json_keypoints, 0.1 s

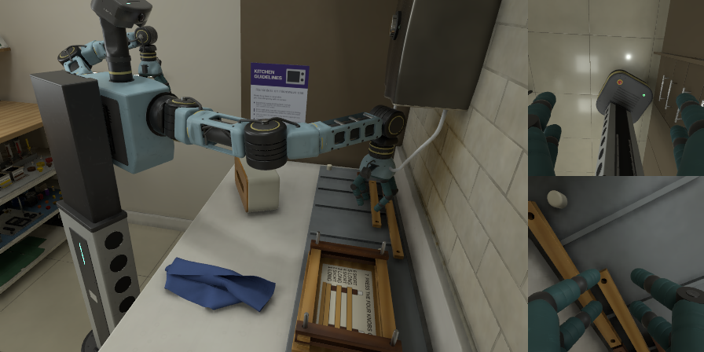R 328 -674 94, 0 0 -100, -2 100 0, 28, tips 18 -23 131, 19 22 131, -19 22 131, -19 -23 131. L 322 260 222, 0 0 -100, 48 -88 0, 112, tips 19 66 131, 19 -66 131, -19 -66 131, -19 66 131. Base. Camera -486 -946 563, 70 55 -45, 63 -78 2
{"right": {"points": [328.1, -673.9, 214.1, 328.2, -698.5, 94.2, 327.1, -650.3, 94.0], "thumb": [18.5, -22.5, 131.0], "index": [18.6, 21.9, 131.1], "middle": [-18.6, 22.2, 130.8], "ring": [-18.6, -22.5, 131.1]}, "left": {"points": [322.8, 259.5, 341.8, 353.8, 201.7, 221.7, 290.9, 317.4, 221.9], "thumb": [18.5, 66.1, 131.0], "index": [18.6, -66.1, 131.1], "middle": [-18.6, -66.1, 131.1], "ring": [-18.6, 66.1, 131.0]}, "base": [0.0, 0.0, 0.000]}

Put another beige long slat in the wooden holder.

{"right": {"points": [362.4, -670.9, 214.0, 367.6, -694.7, 94.0, 356.1, -647.8, 93.9], "thumb": [18.5, -22.2, 131.0], "index": [18.6, 21.2, 131.4], "middle": [-18.6, 21.9, 130.7], "ring": [-18.6, -22.3, 131.0]}, "left": {"points": [323.3, 259.6, 341.7, 354.1, 201.7, 221.6, 291.2, 317.4, 221.8]}, "base": [-0.2, -0.1, 0.000]}
